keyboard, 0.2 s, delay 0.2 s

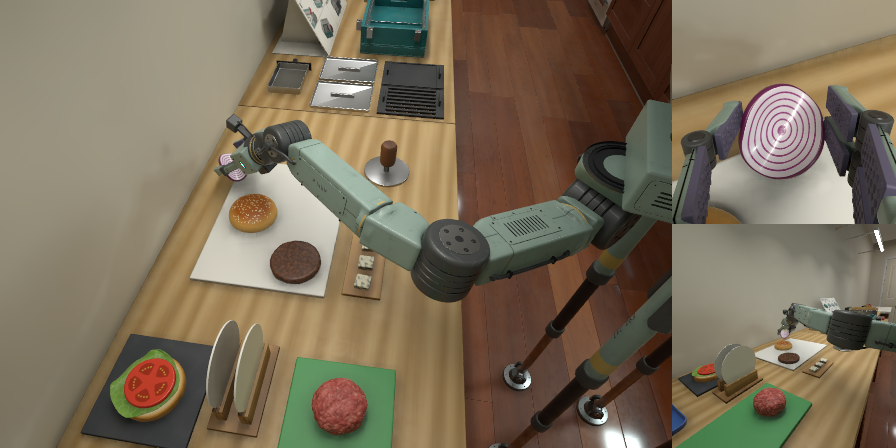R -241 653 773, -60 61 52, 57 -13 81, 65. Base. Camera 729, -1 75 66, 100 1 0

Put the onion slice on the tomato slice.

> a4 r2 s32 q8 j1 x1
